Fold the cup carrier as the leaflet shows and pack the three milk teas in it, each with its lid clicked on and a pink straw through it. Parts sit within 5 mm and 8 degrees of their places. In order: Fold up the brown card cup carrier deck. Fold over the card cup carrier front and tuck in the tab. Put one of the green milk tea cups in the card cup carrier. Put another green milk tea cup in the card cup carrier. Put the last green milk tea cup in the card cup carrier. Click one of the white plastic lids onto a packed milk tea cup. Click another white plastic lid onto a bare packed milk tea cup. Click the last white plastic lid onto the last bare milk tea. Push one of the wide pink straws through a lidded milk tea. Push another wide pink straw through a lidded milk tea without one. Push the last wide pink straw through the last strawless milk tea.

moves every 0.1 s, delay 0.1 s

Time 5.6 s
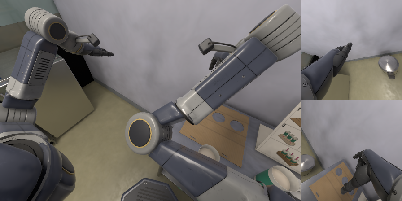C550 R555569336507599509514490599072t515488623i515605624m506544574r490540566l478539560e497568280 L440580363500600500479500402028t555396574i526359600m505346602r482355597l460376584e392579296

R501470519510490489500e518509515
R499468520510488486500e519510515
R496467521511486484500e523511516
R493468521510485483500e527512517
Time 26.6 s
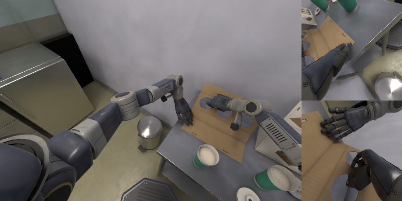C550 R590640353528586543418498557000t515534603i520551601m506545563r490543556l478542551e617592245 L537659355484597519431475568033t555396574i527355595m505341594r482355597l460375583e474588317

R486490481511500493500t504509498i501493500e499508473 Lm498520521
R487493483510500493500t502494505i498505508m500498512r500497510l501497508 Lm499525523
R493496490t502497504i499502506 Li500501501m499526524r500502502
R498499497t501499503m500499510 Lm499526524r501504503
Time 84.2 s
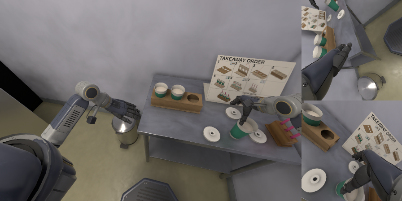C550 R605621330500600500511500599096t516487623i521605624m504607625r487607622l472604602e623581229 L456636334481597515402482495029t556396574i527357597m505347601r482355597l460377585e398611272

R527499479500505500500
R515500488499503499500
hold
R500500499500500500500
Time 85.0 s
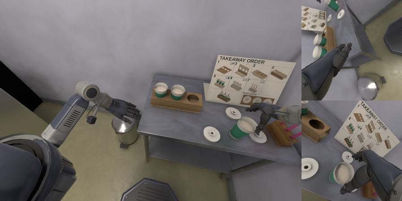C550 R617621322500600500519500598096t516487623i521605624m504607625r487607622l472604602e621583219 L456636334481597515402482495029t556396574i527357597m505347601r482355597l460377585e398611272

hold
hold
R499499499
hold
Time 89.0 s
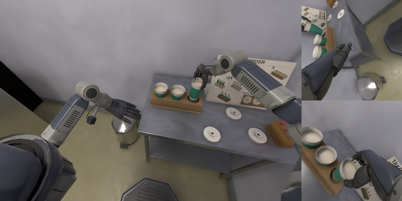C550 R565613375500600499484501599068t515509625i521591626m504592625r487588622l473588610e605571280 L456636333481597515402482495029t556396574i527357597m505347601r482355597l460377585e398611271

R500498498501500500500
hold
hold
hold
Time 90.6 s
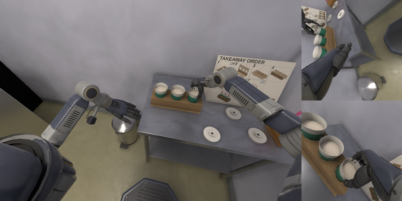C550 R565631374500600500484500599068t515509625i521591626m504592625r487588622l473588609e605580277 L456636333481597515402482495029t556396574i527357597m505347601r482355597l460377585e398611271

hold
hold
Rt501511499i500493500m500496500
Rt500504500i500498500m500499500l500501500
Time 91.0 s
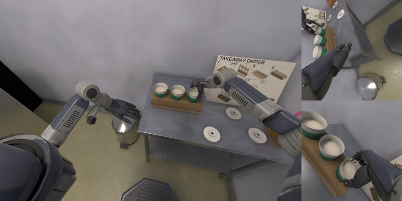C550 R565631374500600500484500599068t515509625i521591626m504592625r487588622l473588609e605580278 L456636333481597515402482495029t556396574i527357597m505347601r482355597l460377585e398611271

R500498499t500499500i500501500m500501500r500501500
R500495499t500498500i500502500m500502500r500503500l500502499
R500489499t500497500i500503500m500503500r500504500l500503499
R500484498t500497500i500504500m500504500r500505500l500504498
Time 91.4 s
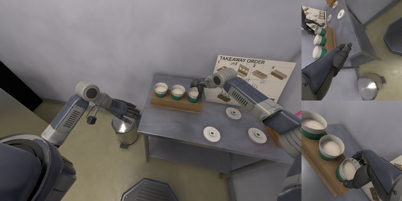C550 R565631374500600500484500599072t515506625i521594626m504594625r487589622l473589609e605580278 L456636333481597515402482495029t556396574i527357597m505347601r482355597l460377585e398611271

R500488498t500489500i500507500m500508500r500509500l500508497
Rt500488500i500507500l500507497
Rt500492500i500503500m500502500
Ri500497500m500498500
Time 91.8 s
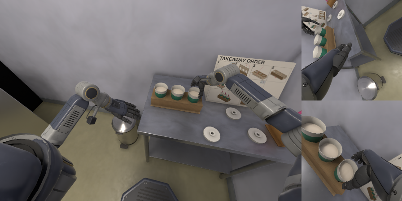C550 R565626374500600500484500599091t515496625i521602626m504601626r487598622l473596607e605578278 L456636334481597515402482495029t556396574i527357597m505347601r482355597l460377585e398611271

Rt500501500i500499500
Ri500498500
R502496493t500506500i500495500m500493500r500492500l500493503
R506491483500501500500t500510500i500489500m500489500r500489500l500490504
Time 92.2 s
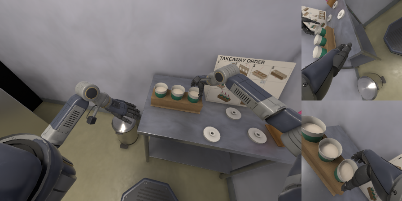C550 R565626374500600500484500599090t515494625i521600626m504600626r487599622l472599605e605578278 L456636334481597515402482495029t556396574i527357597m505347601r482355597l460377585e398611271

R510490471t500510500i500490500m500489500r500489500l500490504
R514494458500501500500t500509499i500491499m500495499r500496500l500493502e523501467
R517498451500502500500t500502500i500497500m500495500r500496500e524502460
R518499450499502500500t500502500i500496500m500496500e521505457
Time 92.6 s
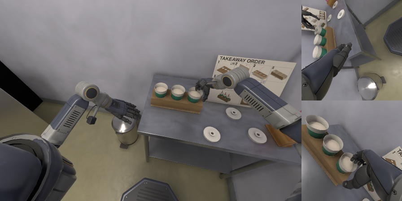C550 R569623362500600501485500599068t515505625i521588626m504588625r487588622l472588609e613578268 L456636333481597515402482495029t556396574i527357597m505347601r482355597l460377585e398611271

R517501450499502500500t500501500i500499500m500499500e517506455
R516502450499502500500t500508500i500496500m500499500e514506452
R516507451t500499500i500500499e510507451
R515515453499501500500t500506500i500496500m500496500
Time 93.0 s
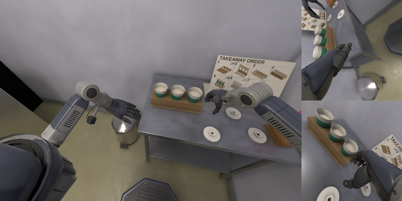C550 R576624341500600501488499599062t515508625i521585626m504586625r487586622l472586610e621581247 L456636334481597515402482495029t556396574i527357597m505347601r482355597l460377585e398611271

R513526460499502500500t500499500i500501500m500499500
R510537470
R506542481e492519473
R503539490500500500500e492515486
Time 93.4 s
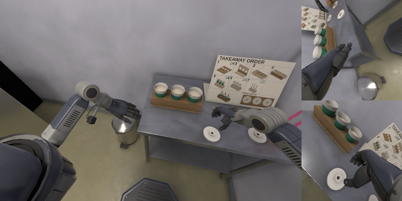C550 R582635324500600500491500600058t515511625i521584625m504584625r487585622l472586610e620588228 L456636334481597515402482495029t556396574i527357597m505347601r482355597l460377585e398611272

R501527496e494512494
R500512498
hold
hold
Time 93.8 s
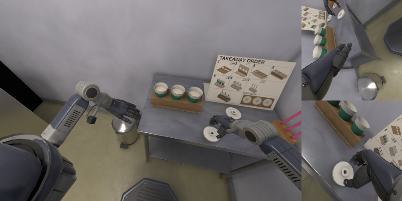C550 R583647321500600500491500600060t515510625i521584625m504584625r487585622l472586610e617593223 L456636334481597515402482495029t556396574i527357597m505347601r482355597l460377585e398611272

hold
R499509500t500507500i500492500m500492500r500492500l500493500
R498519500t500511500i500488500m500488500r500488500l500489500
R498520500i500488500m500488500r500488500
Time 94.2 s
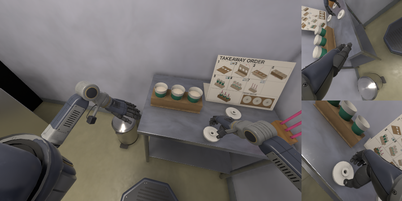C550 R583648321500600500491500600058t515511625i521583625m504583625r487584622l472585610e617594223 L456636334481597515402482495029t556396574i527357597m505347601r482355597l460377585e398611272

R500516499t500511500i500488500m500488500r500488500l500491499
R500510499t500510500i500487500m500488500r500487500l500490499
Rt500511500i500489500m500489500r500489500l500489500
Rt500512500i500497500m500495500r500494500l500495500
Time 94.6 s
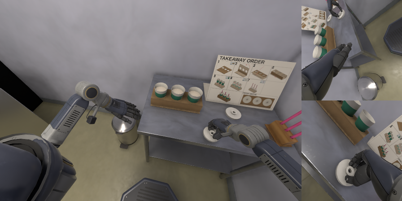C550 R583655322500600500491500600031t515522625i521567626m504567625r487568622l472571609e615597223 L456636334481597515402482495029t556396574i527357597m505347601r482355597l460377585e398611272

Rt501507498i500496499m500499499r500496500l500494500
Rt501513496i499493497m500498498
Rt502518494i499490496m500496497
Rt502517495
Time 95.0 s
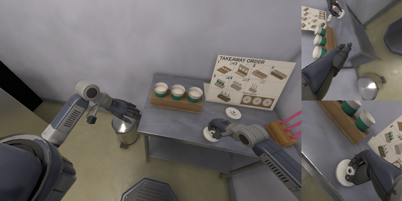C550 R583655322500600500491500600026t515524625i521565626m504565626r487561622l472563609e615597223 L456636334481597515402482495029t556396574i527357597m505347601r482355597l460377585e398611272

Rt502519495i500488497m501493498r500497500l501497500
hold
hold
hold
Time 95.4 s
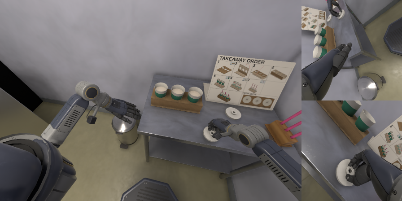C550 R583655322500600500491500600024t515525624i522564625m504565625r487558622l473560609e615597223 L456636334481597515402482495029t556396574i527357597m505347601r482355597l460377585e398611272

R500500498
R500489498
R499474499
R498458501e511480507
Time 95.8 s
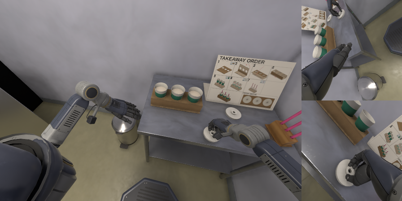C550 R583653321500600500491500600024t515525625i522564626m504565625r487557622l473559609e615597223 L456636334481597515402482495029t556396574i527357597m505347601r482355597l460377585e398611272

R496449502e514474512
R491447507500499500500e513474520
R485449513500498500500e510476529
R477456520500497500500e506478540
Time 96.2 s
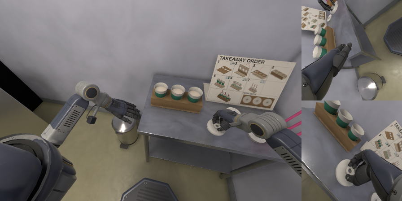C550 R581633323500600500490500600024t515525625i522564626m504565625r487557622l473559609e621587228 L456636334481597515402482495029t556396574i527357597m505347601r482355597l460377585e398611272

R471464526500496500500e502480547
R466474531500496500500e496483553
R462482534500495500500e489487555
R460490535500495500500e484491553
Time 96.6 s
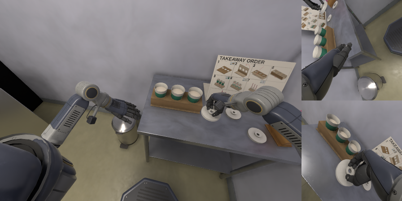C550 R569617334500600500485500599024t515525625i522564626m504565625r487557622l473559609e621578247 L456636334481597515402481495029t556396574i527357597m505347601r482355597l460377585e398611272

R460496535500495501500e479493550
R460499536501495501500e475497546
R460499536501495500500e472495544
R460499536501495500500
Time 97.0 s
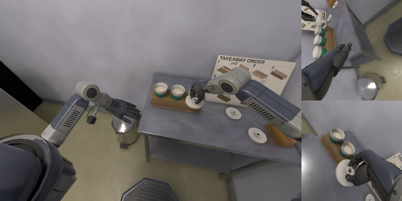C550 R551615350500600499477501597024t515525625i522564626m504565625r487557622l473559609e613575270 L456636334481597515402481495029t556396574i527357597m505347601r482355597l460377585e398611271

R460499536501495500500
R460500536501495500500
R460500536501494500500e460494533
R461499537501494500500e457493530
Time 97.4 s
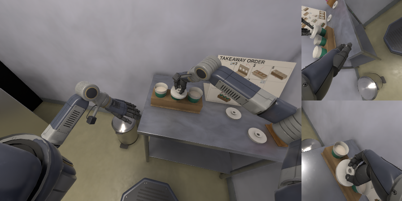C550 R533614366500600499470501595024t515525625i522564626m504565625r487557622l473559609e598573287 L456636334481597515402482495029t556396574i527357597m505347601r482355597l460377585e398611271

R463499536501495500500e454493527
R467500530501496500500
R474499524502497500500
R487499513
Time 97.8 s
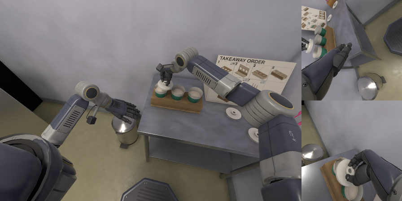C550 R517615382500600499462501592024t515525625i522564626m504565625r487557622l473559609e578570299 L456636333481597515402482495029t556396574i527357597m505347601r482355597l460377585e399611271

R498500503
R503500499501500500500
hold
R502501499
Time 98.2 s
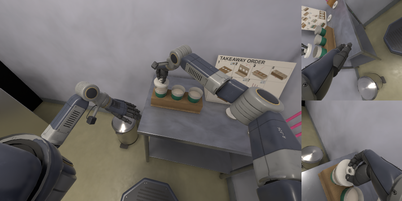C550 R513614385500600500461500592024t515525625i522564626m504565625r487557622l473559609e573569301 L456636333481597515402482495029t556396574i527357597m505347601r482355597l460377585e399611271

R502511500
R503521499
R502521499
R502516499
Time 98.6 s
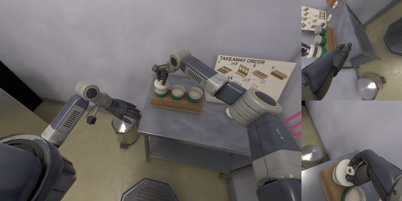C550 R513619386500600500461500592024t515525625i522564626m504565625r487557622l473559609e573572300 L456636333481597515402482495029t556396574i527357597m505347601r482355597l460377585e399611271

R501513498
R501512498
R501515498
R501520499e498507499
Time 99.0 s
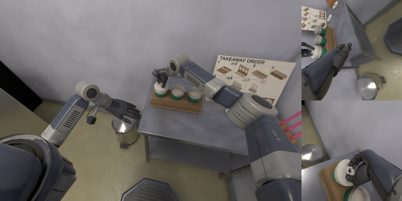C550 R514624386500600500461500592024t515526624i522564626m504565626r487557622l473559609e572575300 L456636334481597515402482495029t556396574i527357597m505347601r482355597l460377585e399611272

Re499506499
hold
hold
R503514499
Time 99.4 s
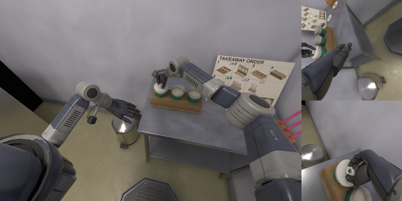C550 R513625387500600500460500592024t515525624i522563625m504564625r487557622l473559609e572575301 L456636334481597515402482495029t556396574i527357597m505347601r482355597l460377585e399611273

R503513499t501515497i499493498m500496499
R503507499t500505499i499497499m500499499
R503501499t500499500i500501500m500501500r500501500l500501500
R503499499t500497500i500502500m500502500r500503500l500503500
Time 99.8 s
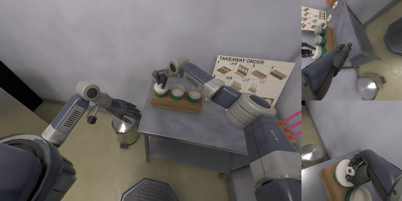C550 R513625387500600500460500592024t515525624i522563625m504564625r487557622l473559609e572575301 L456636334481597515402482495029t556396574i527357597m505347601r482355597l460377585e399611273

R503496499t500497500i500504500m500503500r500504500l500504500
R504483497t500496500i500505500m500505500r500505500l500505500
R508471496500501500500t500490500i500515500m500513500r500514500l498518501
R525478492500503500500t500487500i499519500m500515500r501520500l499519501e521489495
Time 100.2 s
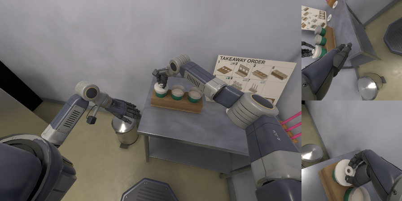C550 R514622386500600500461500592031t515521624i522567625m504567625r487561622l473563609e573573300 L456636333481597515402482495029t556396574i527357597m505347601r482355597l460377585e399611271

R543491488500506500500t500490500i499514500m500514500l500516500
R553498486500507500500t500495500r500512500l502509499
R553499485500506501500r500507499l501506499
R552500485500506500500e534503478
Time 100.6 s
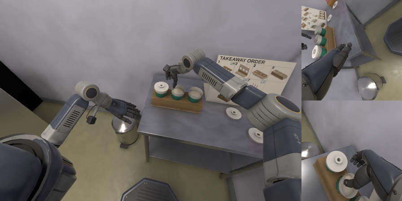C550 R530616382500600500468500595060t515509624i521584626m504583625r488581622l472583610e587572295 L456636333481597515402482495029t556396574i527357597m505347601r482355597l460377585e399611271

R552500486500507500500e531502477
R551499486499507500500e527502477
R552500486499507500500e525503476
R552500486500507500500e523503476
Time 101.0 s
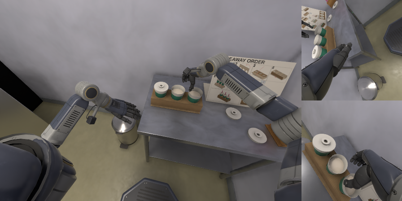C550 R553617376500600500478500597060t515509624i521584626m504584625r488585621l473586609e601573284 L456636333481597515402482495029t556396574i527357597m505347601r482355597l460377585e398611271

R552500486500506500500e521502476
R551499486500506500500
R551499486500507500500
R551499486500507500500
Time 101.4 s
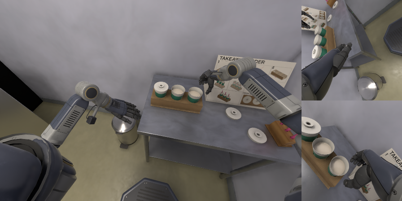C550 R575617370500600500487500599060t515509624i521584626m504584625r488585621l473586609e611575272 L456636334481597515402482495029t556396574i527357597m505347601r482355597l460377585e398611271

R551500486499507499500e512501479
R552501485499507499500e511499480
R551501486500506500500e510499481
R551505486500506500500e507503483
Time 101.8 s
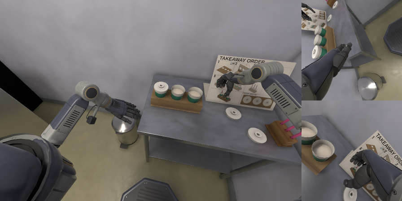C550 R598617364500600500498500600060t515509624i521584626m504584625r488585621l473586609e616576262 L456636334481597515402482495029t556396574i527357597m505347601r482355597l460377585e398611271

R549511487500507500500e505505485
R544522488500506500500
R538532489500505500500
R528540492500504500500
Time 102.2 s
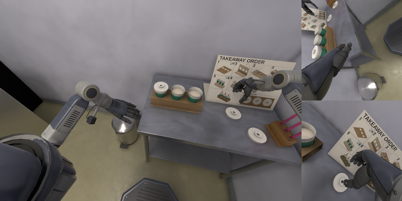C550 R619622359500600500507500600060t515509624i521584626m504584625r488585621l473586609e619578255 L456636334481597515402482495029t556396574i527357597m505347601r482355597l460377585e398611272

R519545494500503499500
R509543497e493517501
R503536498e493513502
R500520499
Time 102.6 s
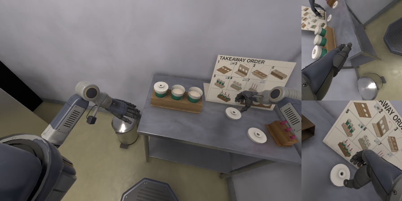C550 R629641357500600500512501599060t515509624i521584626m504584625r488585621l473586609e616587254 L456636334481597515402481495029t556396574i527357597m505347601r482355597l460377585e398611272

hold
hold
hold
R500499499
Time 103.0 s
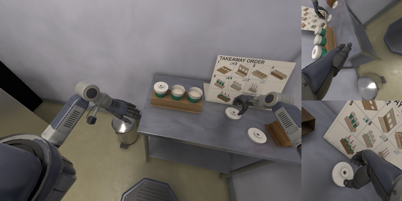C550 R629647357500600500512500599060t515509624i521584626m504584625r488585621l473586609e615589254 L456636334481597515402482495029t556396574i527357597m505347601r482355597l460377585e398611271

R500501499t500505500i500496500m500496500r500496500l500496500
R498509498t500513500i500488500m500488500r500488500l500488500
R497518498m500488500r500488500l500488500
R498520499t500511500i500488500m500488500r500488500l500489500
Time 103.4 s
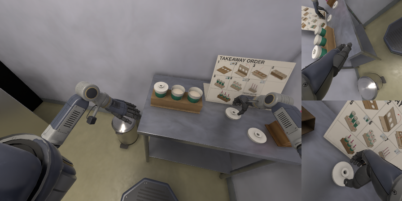C550 R629649356500600500512500599052t515513625i521580626m504580625r488581621l473582609e615590254 L456636334481597515402482495029t556396574i527357597m505347601r482355597l460377585e398611271

R499516499t500510500i500487500m500488500r500488500l500488500
R499509499t500510500i500488500m500488500r500489500l500489500
Rt500510500i500494500m500495500r500496500l500495500
Rt501503499i500497499m500500499r500494500l500495500
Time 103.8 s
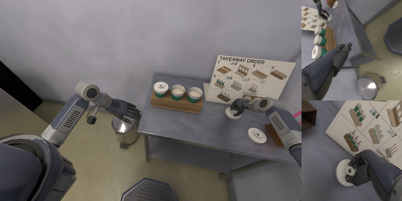C550 R629655357500600500512500599027t515524625i521566626m504566626r488565621l472566609e613593255 L456636334481597515402482495029t556396574i527357597m505347601r482355597l460377585e398611271

Rt501510497i499494498m500498498
Rt502516495i499490497m500495498r500496500
Rt502518495i499489497
Rt502519495i499488497m500494498r500498500l500499500
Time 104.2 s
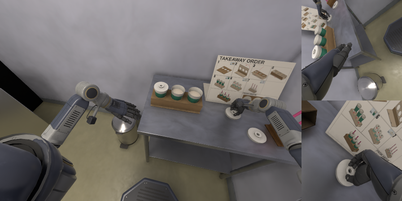C550 R628655357500600500512500599026t515525625i521566626m504566625r488560621l472562609e613593255 L456636334481597515402482495029t556396574i527357597m505347601r482355597l460377585e398611272

Rm500493498l500499500
Rt501518495
hold
hold
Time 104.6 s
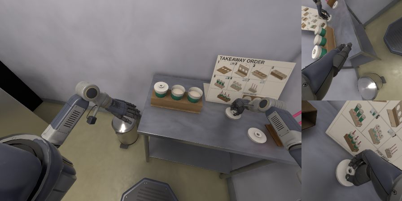C550 R628655357500600501512499599025t515526624i521565626m503565626r488558621l472560609e613593255 L456636334481597515402482495029t556396574i527357597m505347601r482355597l460377585e398611272

R500500498
R500489498
R500475498e508488498
R498459499t500512497i500491497m501495498e511481498
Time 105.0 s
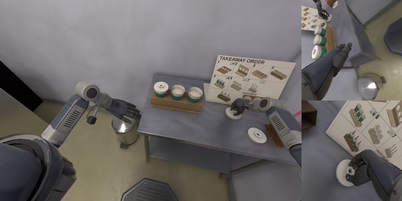C550 R628654356500600500512500599024t515526624i521565626m503565626r488558621l472560609e613593254 L456636334481597515402482495029t556396574i527357597m505347601r482355597l460377585e398611271

R495449500e511476499
R489446502500498500500t500513497
R481450504500497500500t501516496i500491497
R472456507500496500500t501514497i500492498
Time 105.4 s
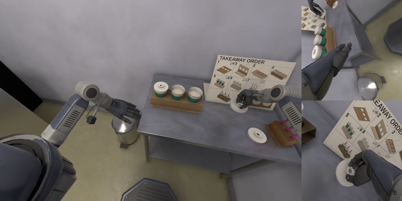C550 R626633357500600500511500599025t514525624i521564626m504565626r488558621l472560609e618583253 L456636334481597515402481495029t556396574i527357597m505347601r482355597l460377585e398611272

R464463509500495501500e501481513
R456472511500493501500t502513497
R451481512500493500500
R448490513500493500500
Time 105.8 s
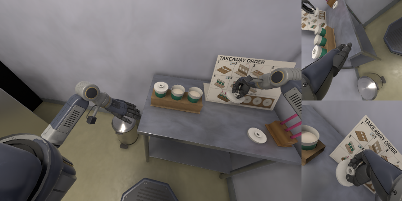C550 R611617361500600500503500600025t514525624i522564626m504565626r488558621l472560609e619576257 L456636334481597515402481495029t556396574i527357597m505347601r482355597l460377585e398611272

R448496513500492500500e490495523
R448498513500492500500e488495524
R448498513500492500500e486497524
R448499512500492501500e483498527
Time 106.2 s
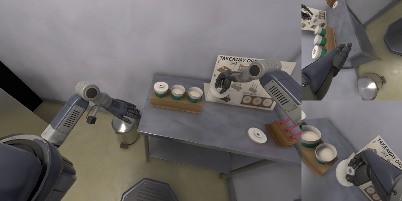C550 R589614367500600500492500600025t514525624i522564626m504565626r488558621l472560609e614574267 L456636334481597515402482495029t556396574i527357597m505347601r482355597l460377585e398611271

R448500513500492500500e481498527
R448500513500493500500e478498528
R448499513500493500500e476498527
R448499513501492500500e474497527
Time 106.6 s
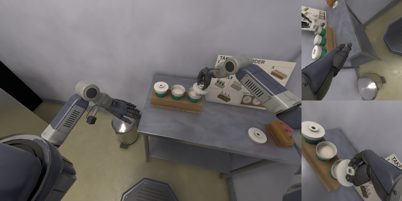C550 R566615373500600499480501598025t514525624i522564626m504565626r488558621l472560609e606573278 L456636334481597515402482495029t556396574i527357597m505347601r482355597l460377585e398611271

R450499512501492500500e473497525
R457499510501494500500e474498522
R466499508501495501500e479497517
R481499504t503514497i499492498e487499510
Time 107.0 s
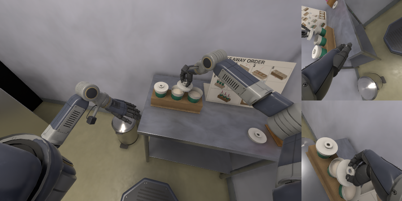C550 R544615379500600500469500595025t514525624i522564626m504565626r488558621l472560609e596572289 L456636333481597515402482495029t556396574i527357597m505347601r482355597l460377585e398611271

R494499500500499500500
hold
hold
hold
